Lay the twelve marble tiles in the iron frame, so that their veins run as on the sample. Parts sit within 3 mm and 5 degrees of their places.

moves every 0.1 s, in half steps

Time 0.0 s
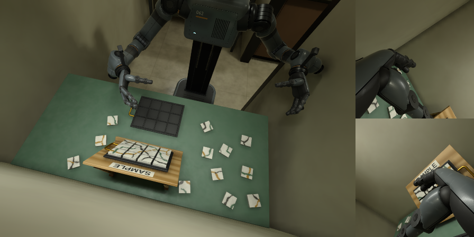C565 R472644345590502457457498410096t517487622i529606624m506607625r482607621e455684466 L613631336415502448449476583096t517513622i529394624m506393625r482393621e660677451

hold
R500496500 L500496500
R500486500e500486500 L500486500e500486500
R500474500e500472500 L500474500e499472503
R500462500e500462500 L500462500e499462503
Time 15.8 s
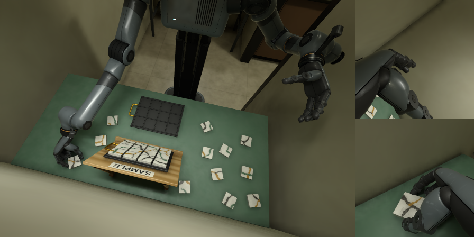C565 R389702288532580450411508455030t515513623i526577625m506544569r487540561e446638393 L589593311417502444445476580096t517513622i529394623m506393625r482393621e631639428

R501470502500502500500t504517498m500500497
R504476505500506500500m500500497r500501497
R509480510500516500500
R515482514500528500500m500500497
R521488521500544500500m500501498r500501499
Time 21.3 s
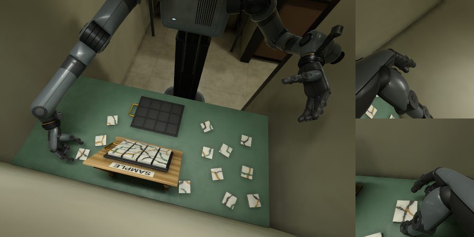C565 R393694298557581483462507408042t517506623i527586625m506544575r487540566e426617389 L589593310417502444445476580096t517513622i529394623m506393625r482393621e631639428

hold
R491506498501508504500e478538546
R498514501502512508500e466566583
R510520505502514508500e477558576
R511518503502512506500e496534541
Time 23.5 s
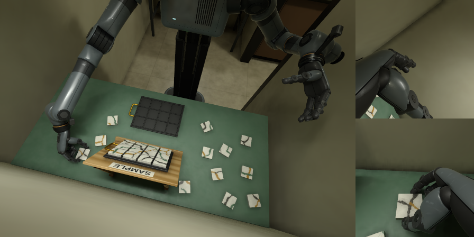C565 R396703297551584480453507412030t517515624i526579625m506544572r487540564e425628399 L589593311417502444445476580096t517513622i529394623m506393625r482393621e631639428

R499502498498500501500t501518497i499485497m500500497r500500497
R499494498m500500497r500500497
R498478499m500500497r500500497
R499468502i499485498m500500497r500500497
R502468512500504500500
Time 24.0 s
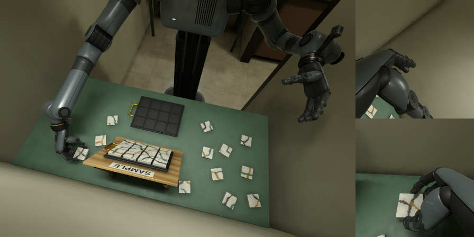C565 R396699297550584480453507412028t516516623i526579625m506544568r487540560e422629403 L589593310417502444445476580096t517513622i529394623m506393625r482393621e631639428

R506472521500506500500i499484498m500500497r500501497
R508476527499508498500
R511480530498510499500
R512484532498510499500t503516498m500501498r500501499
R516484545499514496500
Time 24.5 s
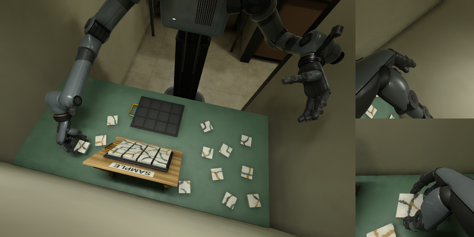C565 R399693305549583474445507417029t516516623i526579625m506545564r487542557e416633420 L589593310417502444445476580096t517513622i529394623m506393625r482393621e631639428

R525482563498522494500
R538484585496530493500
R549486600493538492500
R558492612493544492500
R566498616491548492500
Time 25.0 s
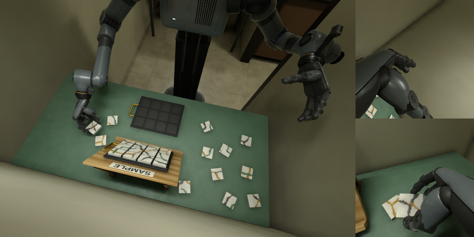C565 R410690330542579455421507439029t516516623i526579625m506545564r487542557e423643452 L589592311417502444445476580096t517513622i529394623m506393625r482393621e631639428

R576504615492552494500
R584506613494556495500
R592506606497560497500t504515498r500501500e691532574
R604504596502562499500e658504561
R614504581506564500500e605488544
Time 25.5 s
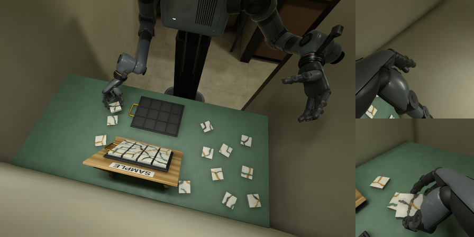C565 R433689358512577438401508490029t517516623i526579625m506545564r486543557e466654477 L590593311417501444445476580096t517513622i529394623m506393625r482393621e631639428

R623504568508566500500e562492519
R622506553510564499500e538506487
R619508535512560498500e528520454
R606510520511550497500e525526438
R588512509510538497500e537520441
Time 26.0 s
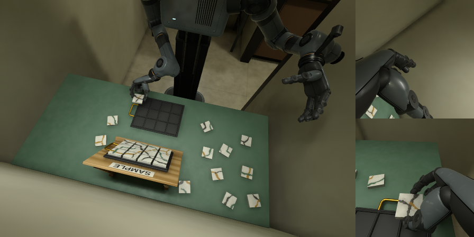C565 R462691370481582446410507543029t517516624i526579625m506545564r486543557e478656473 L589593311417502444445476580096t517513622i529394623m506393625r482393621e631639428

R566514503507528496500e539512455
R544514501505518496500e526508467
R523512499504508499500e509506481
R510506499502502499500e502502491
hold
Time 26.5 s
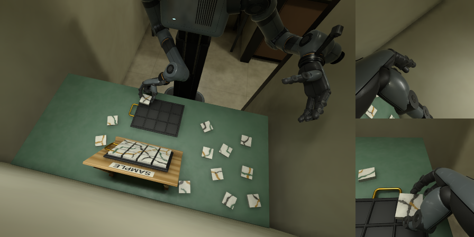C565 R469693370475584451416506554029t517516624i526579625m506545564r486543557e483658465 L589593311417502444445476580096t517513622i529394623m506393625r482393621e631639428

hold
R500500500
R498506499505494494500
R493520496512486486500
R492522494516484483500
R493514496514492485500
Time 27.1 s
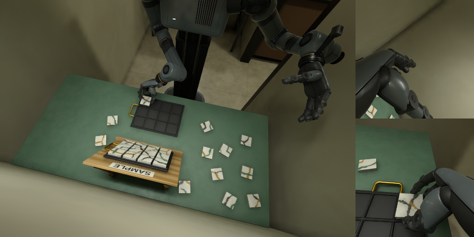C565 R469696370486589456413510548029t517516624i526579625m506545564r486543557e482658465 L589593311417502444445476580096t517513622i529394623m506393625r482393621e631639428

R494506495512498490500t501508499i499492499
R492500494t499500500i500499500
R493498496t500499500i500501500
R495500497t501499500i500502500
Rt501499500i500502500
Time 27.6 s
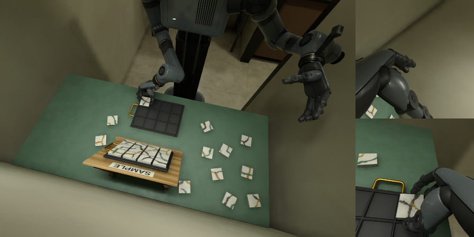C565 R467697369490591461413511547032t516514624i527580625m506545564r486543557e483658463 L589593311417502444445476580096t517513622i529394623m506393625r482393621e631639428

Rt501497500i500503500m500500501
Rt500494500i500505500m500499505r500498504
Ri500503500m500498507r500497507
Rm500499507
R500490500501500502500t500497500i500502500m500500506r500499505
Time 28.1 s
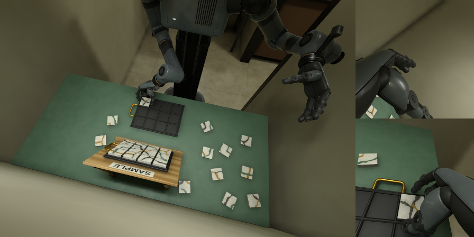C565 R467697368490591461413511547039t517509624i527585625m506543570r487540563e483658463 L589593311417502444445476580096t517513622i529394623m506393625r482393621e631639428

R500476500503498510500r500500504
R489470505503498511500m500500503
R470474517504498505500
R442480528501496502500m500500501e467496535
R412484533498492501500e450490548
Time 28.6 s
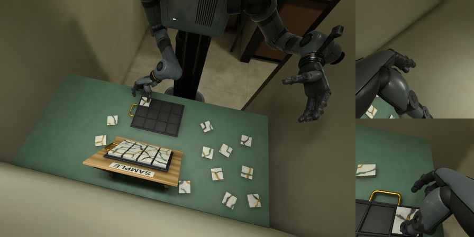C565 R461691372486592462411505545042t517506624i527586625m506543575r487540567e479658466 L590593310417501444445476580096t517513622i529394623m506393625r482393621e631639428

R390486522498484501500e426488545
R380488496498476501500e412488528
R382492462496466501500e412492505
R395496429496458501500e416494483
R411498405496450501500e413494468
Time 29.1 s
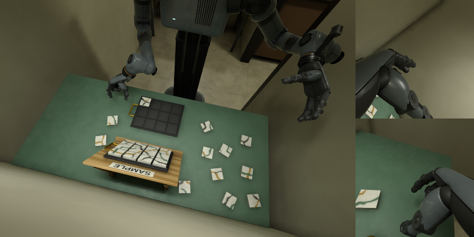C565 R431689367496591458402506521042t517506624i527586625m506543575r487540567e457656471 L589593311417502444445476580096t517513622i529394623m506393625r482393621e631639428

R426498393494442500500e410490458
R438500385494434500500e407482453
R447500378491426498500e400470444
R456500380491420497500e394456440
R463500390492416494500
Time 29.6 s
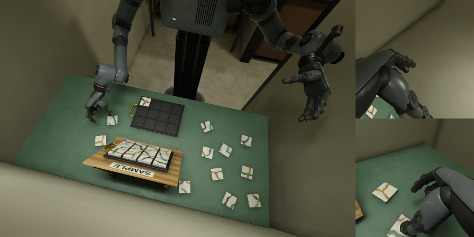C565 R416689336525588459410506457042t517506624i527586625m506543575r487540567e431649457 L589593311417502444445476580096t517513622i529394623m506393625r482393621e631639428

R472498406494420493500
R478498427494430495500
R484502446494442495500
R488506460496450495500
R491508469499456496500
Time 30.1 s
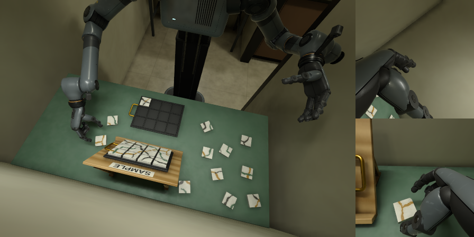C565 R412690318550584479452507413042t517506624i527586625m506543575r487540567e411631438 L589593311417502444445476580096t517513622i529394623m506393625r482393621e631639428

R493508475499462496500
R494510479499464496500
R497510482499464496500
R500510485501466496500
R500512487501468498500
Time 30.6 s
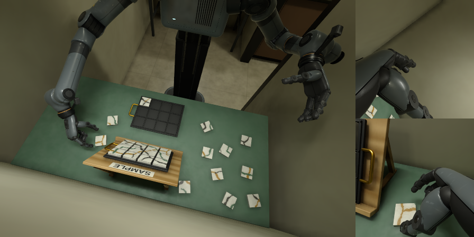C565 R410692313557582497484507401042t517506624i527586625m506543575r487540567e412628421 L589593311417502444445476580096t517513622i529394623m506393625r482393621e631639428

R499512490499474498500
R500512494499478498500
R501512496500484500500
R501512498500490500500
R500510500
